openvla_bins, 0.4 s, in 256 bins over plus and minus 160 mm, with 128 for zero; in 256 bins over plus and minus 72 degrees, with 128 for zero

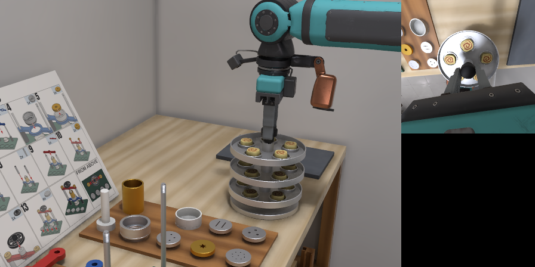R 141 -7 1082, -2 94 34, 28 -32 90, 32. Camera 536, 2 -94 -35

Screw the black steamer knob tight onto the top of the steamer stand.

128 128 128 129 60 103 110
